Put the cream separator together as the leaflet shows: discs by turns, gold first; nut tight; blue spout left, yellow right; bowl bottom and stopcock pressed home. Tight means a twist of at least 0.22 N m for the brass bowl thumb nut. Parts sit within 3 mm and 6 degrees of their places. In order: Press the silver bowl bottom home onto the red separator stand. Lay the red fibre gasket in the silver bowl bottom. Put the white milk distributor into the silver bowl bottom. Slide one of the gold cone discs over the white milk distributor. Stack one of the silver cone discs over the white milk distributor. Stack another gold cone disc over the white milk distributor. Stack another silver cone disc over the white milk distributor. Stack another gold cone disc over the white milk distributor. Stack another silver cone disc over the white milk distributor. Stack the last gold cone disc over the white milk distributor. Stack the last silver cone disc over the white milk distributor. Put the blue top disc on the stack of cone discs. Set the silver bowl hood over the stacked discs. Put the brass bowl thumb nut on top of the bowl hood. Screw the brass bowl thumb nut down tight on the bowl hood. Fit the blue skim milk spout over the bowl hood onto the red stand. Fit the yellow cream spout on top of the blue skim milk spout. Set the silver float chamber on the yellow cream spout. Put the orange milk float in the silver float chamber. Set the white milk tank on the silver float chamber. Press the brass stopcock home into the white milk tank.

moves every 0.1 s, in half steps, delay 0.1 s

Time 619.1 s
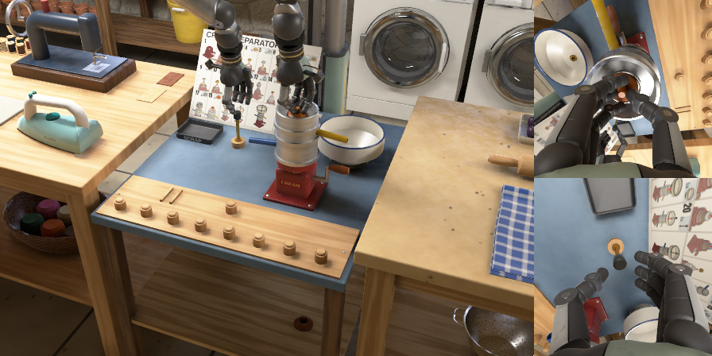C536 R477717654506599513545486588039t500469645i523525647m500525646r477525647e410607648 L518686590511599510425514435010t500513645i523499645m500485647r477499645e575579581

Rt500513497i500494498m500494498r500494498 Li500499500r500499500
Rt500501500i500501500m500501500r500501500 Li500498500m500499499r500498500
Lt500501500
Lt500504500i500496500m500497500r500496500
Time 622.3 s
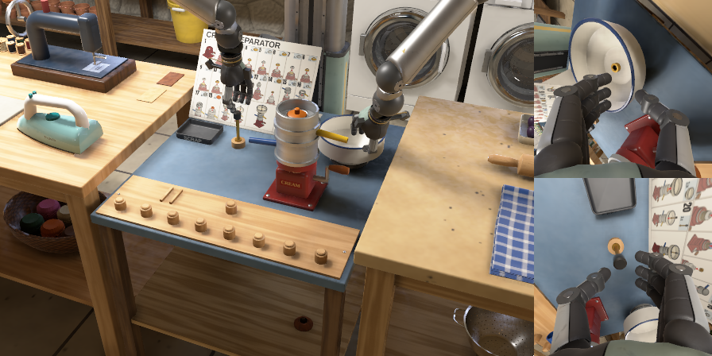C536 R477717654506599513545486588036t500473645i523526647m500526646r477526647e410607648 L568724611489582556516557420035t500527645i523475647m500475647r477475647e620608593

L497496503500500500500
hold
L499498501
L499504501
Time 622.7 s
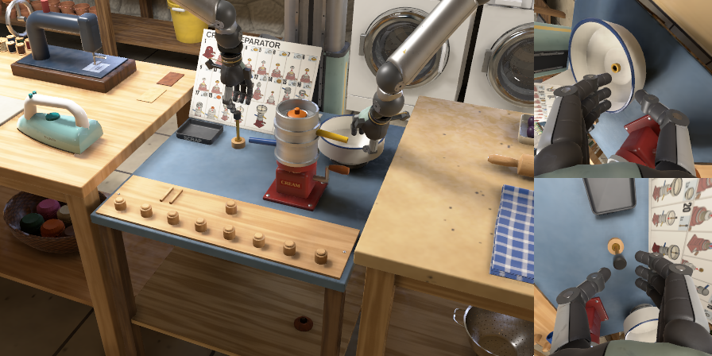C536 R477717654506599513545486588036t500473645i523526647m500526646r477526647e410607648 L568724611489582556516558420035t500527645i523475647m500475647r477475647e620608593

L496524498
L493544498
L494550500
L499542501
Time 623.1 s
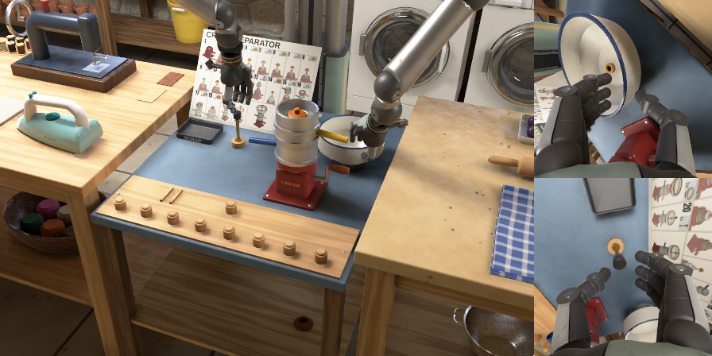C536 R477717654506599513545486588036t500473645i523526647m500526646r477526647e410607648 L567732610489582557516558420035t500527645i523475647m500475647r477475647e616613592

L501534501
L500524503
hold
hold
